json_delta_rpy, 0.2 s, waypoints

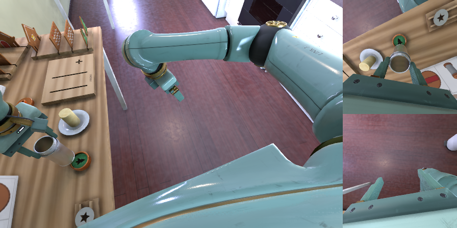R 454 -167 155, 9 -41 -91, -98 -21 0, 94. L 391 240 160, 0 1 -100, -73 68 1, 53. Base. Camera 103 -26 589, 49 -20 -85, -37 -93 0

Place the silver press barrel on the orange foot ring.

{"right": {"position": {"x": 14.8, "y": 35.1, "z": -1.9}, "rotation": {"roll": -5.0, "pitch": -1.3, "yaw": 17.3}}, "left": {"position": {"x": 6.0, "y": -13.2, "z": 0.4}, "rotation": {"roll": 0.0, "pitch": 0.0, "yaw": -8.0}, "grip": 0.40}}
